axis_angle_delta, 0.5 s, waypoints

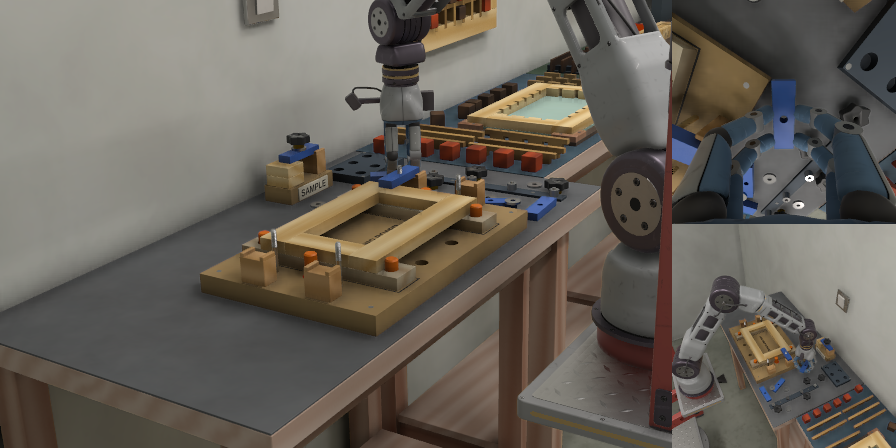R 817 -209 17, 0 0 -100, 57 -82 0, 19, tips 19 -17 146, 18 18 146, -18 17 146, -18 -18 146. Base. Camera -60 1215 531, 55 -77 -34, -82 -57 -5

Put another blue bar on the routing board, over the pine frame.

position: -1.1 8.4 6.7; rotation: -0.01 0.02 1.00 14.2; gripper: 0.4; thumb: 0.0 1.7 -0.7; index: 0.0 -2.4 -1.1; middle: 0.0 -2.3 -1.0; ring: 0.0 2.3 -1.0
base: 0.0 0.0 0.0
